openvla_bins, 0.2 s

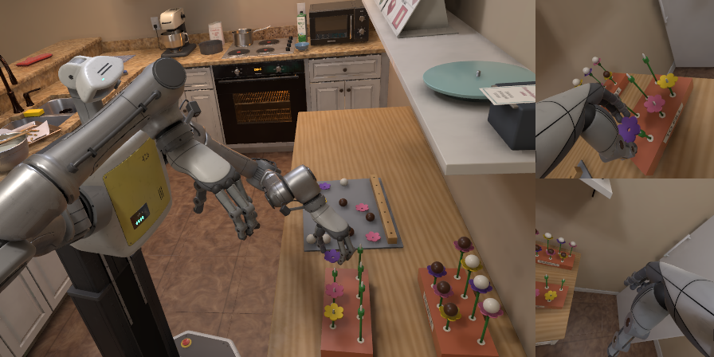R -77 65 722, 11 84 53, 80 24 -55, 104, tips 9 -10 133, 25 112 135, 7 113 135, -11 113 131. L 185 216 1143, 10 84 54, -78 -27 57, 45, tips 13 -19 134, 26 -81 135, 7 -80 135, -11 -45 64. Base. Camera 1776, -11 -84 -53

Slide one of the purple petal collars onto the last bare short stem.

128 128 128 128 128 128 255 128 128 128 128 128 128 128 128 128 128 128 128 130 130 125 128 130 128 76 128 128 128 128 128 128 128 128 128 128 128 128 128 128 128
